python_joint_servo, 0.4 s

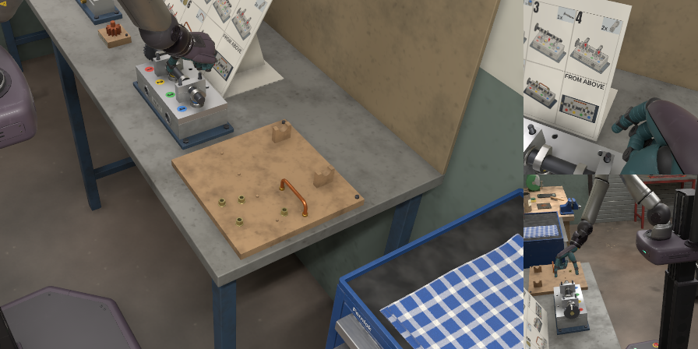R joints 37 45 32 118 -51 -15 45, 527 50 158, 0 48 -88, 100 -2 -1, 56, tips 15 -2 125, 15 95 126, 7 43 74, -10 40 66, -21 39 60. Torso joints 853. Base. Camera -12 -1066 971, 41 60 -69, 84 -53 3
arm.servo_j([0.647, 0.792, 0.557, 2.059, -0.898, -0.262, 0.781])
arm.gripper.move(0.056)
arm.move_thumb(0.015, -0.002, 0.125)
arm.move_index(0.015, 0.095, 0.126)
arm.move_middle(0.007, 0.043, 0.074)
arm.move_ring(-0.010, 0.040, 0.066)
arm.move_little(-0.021, 0.039, 0.060)
torso.move(0.853)
base.move(0.000, 0.000, 0.000)

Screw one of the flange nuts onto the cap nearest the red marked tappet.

arm.servo_j([0.648, 0.793, 0.557, 2.059, -0.898, -0.262, 0.780])
arm.gripper.move(0.074)
arm.move_thumb(0.015, -0.010, 0.124)
arm.move_index(0.022, 0.104, 0.125)
arm.move_middle(0.004, 0.065, 0.116)
arm.move_ring(-0.010, 0.040, 0.065)
